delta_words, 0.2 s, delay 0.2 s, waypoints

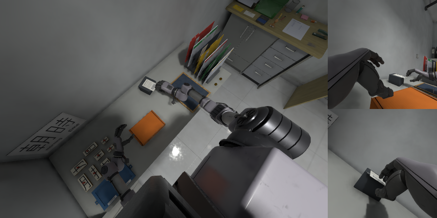R -46 820 452, -63 69 35, -61 -72 33, 30, tips 15 24 124, 23 70 125, 5 69 125, -13 70 121, -33 70 110. L -237 748 93, 49 38 79, 48 64 -60, 77, tips 15 -1 124, 25 -93 125, 5 -93 125, -15 -93 122, -38 -92 108. Base. Camera 901, 0 95 32, 100 0 0

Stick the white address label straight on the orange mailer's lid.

R left 24 down 2 away 14 tipaway 0 open 1t500500500i500499500m500501500r500501500l500500500 L near 1 tipaway 0 close 1t500500500i500500500m500500500r500500500l500500500 B500500500
